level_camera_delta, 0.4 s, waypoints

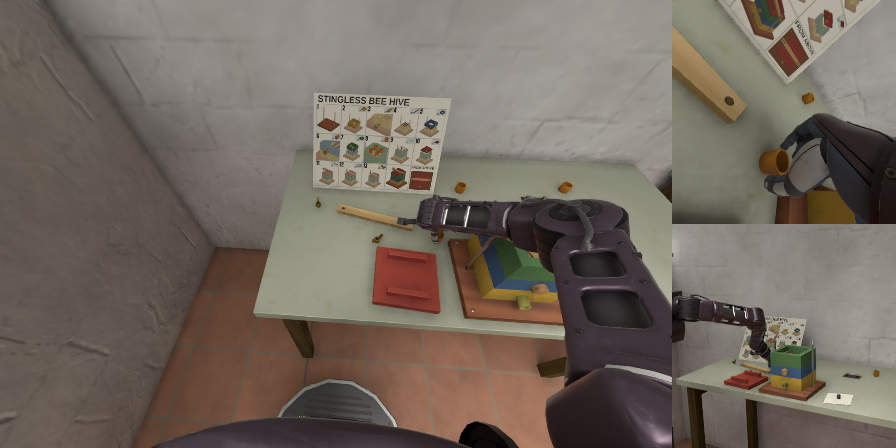R 298 619 432, 27 95 -14, 46 0 89, 24, tips 12 14 104, 13 65 106, 5 36 62, -8 34 55, -18 33 50. Base. Camera 646, 0 80 60, 100 0 0

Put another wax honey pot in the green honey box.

R500501500500500500488t501510500i500495500m500500500r500500500l500501499
